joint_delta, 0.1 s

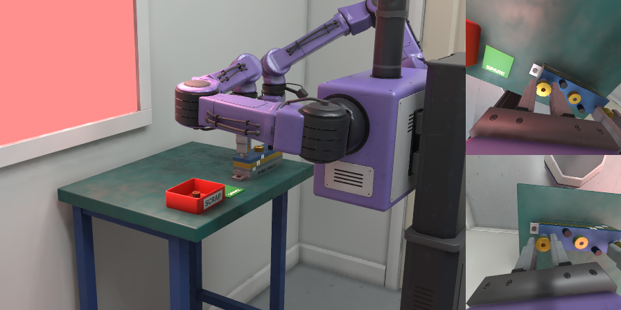R joints 147 32 28 111 -30 -69 42, 468 -207 89, 0 0 -100, -32 95 0, 29. L joints 94 10 93 87 -48 -115 -46, 461 -51 89, 0 0 -100, 32 -95 0, 29. Torso joints 637. Base. Camera -454 1236 538, 57 -77 -29, -80 -60 1

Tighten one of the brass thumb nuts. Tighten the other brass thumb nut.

R548407422501594575803471 L432492572499480412145472 B500500500
